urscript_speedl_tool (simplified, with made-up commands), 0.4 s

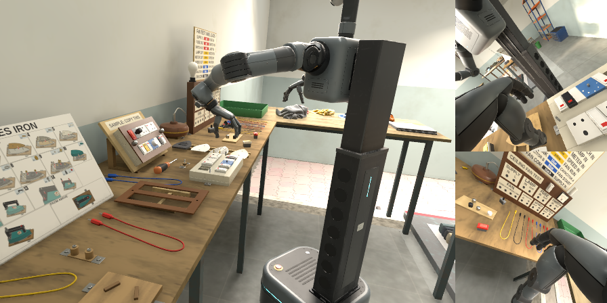R 425 232 1877, 1 100 -1, -83 1 55, 96, tips 17 -13 122, 29 106 123, 6 107 125, -18 107 121. L 15 332 1315, 14 99 -3, -98 15 16, 72, tips 17 -2 124, 28 -91 125, 6 -91 125, -13 -40 67. Base. Camera 463, 2 30 95, 100 -6 0

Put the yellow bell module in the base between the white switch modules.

right: speedl(in_tool([0.000, 0.000, 0.000, 0.00, 0.00, 0.00]), a=5)
right: rq_move(0)
right: set_thumb([0.000, 0.000, 0.000])
right: set_index([0.000, 0.000, 0.000])
right: set_middle([0.000, 0.000, 0.000])
right: set_ring([0.000, 0.000, 0.000])
left: speedl(in_tool([-0.276, -0.016, -0.001, -0.13, -0.03, -0.38]), a=5)
left: rq_move(63)
left: set_thumb([0.000, 0.000, 0.000])
left: set_index([0.000, 0.000, 0.000])
left: set_middle([0.000, 0.000, 0.000])
left: set_ring([0.000, 0.000, 0.000])
set_base([0.000, 0.000, 0.000])
